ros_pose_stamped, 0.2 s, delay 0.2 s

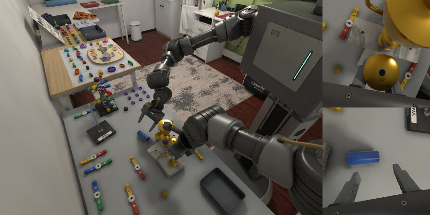R 619 -184 58, 48 -2 -87, 59 -73 35, 67. L 549 59 149, 21 -35 -91, -86 -51 0, 28. Camera 687 383 727, -20 -69 -69, -95 30 -3
right_pose: {position: {x: 0.6194, y: -0.1842, z: 0.0581}, orientation: {x: 0.902, y: 0.353, z: 0.229, w: 0.102}}
right_gripper: {position: 0.0666}
left_pose: {position: {x: 0.5487, y: 0.0589, z: 0.1488}, orientation: {x: 0.849, y: -0.486, z: 0.180, w: 0.102}}
left_gripper: {position: 0.0283}

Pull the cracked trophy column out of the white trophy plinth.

right_pose: {position: {x: 0.6301, y: -0.1746, z: 0.0605}, orientation: {x: 0.775, y: 0.604, z: 0.132, w: 0.134}}
right_gripper: {position: 0.0636}
left_pose: {position: {x: 0.5308, y: 0.0900, z: 0.1513}, orientation: {x: 0.849, y: -0.486, z: 0.180, w: 0.103}}
left_gripper: {position: 0.0153}
